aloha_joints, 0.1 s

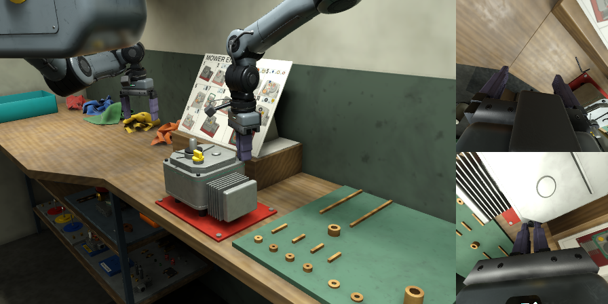R joints 80 34 -112 97 -64 -12 -162, 442 -180 145, 1 0 -100, 72 70 1, 13. L joints 41 -7 25 58 -79 -111 62, 591 229 193, 0 0 -100, 0 -100 0, 94. Torso joints 658. Base. Camera -513 -499 521, 88 34 -34, 34 -94 -4
[0.709, -0.114, 0.434, 1.011, -1.376, -1.938, 1.089, 1.00, 1.398, 0.591, -1.948, 1.699, -1.111, -0.206, -2.822, 0.13, 0.658, 0.000, 0.000, 0.000]

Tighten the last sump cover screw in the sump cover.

[0.709, -0.114, 0.435, 1.011, -1.376, -1.938, 1.089, 1.00, 1.399, 0.590, -1.950, 1.701, -1.109, -0.206, -2.855, 0.07, 0.658, 0.000, 0.000, 0.000]
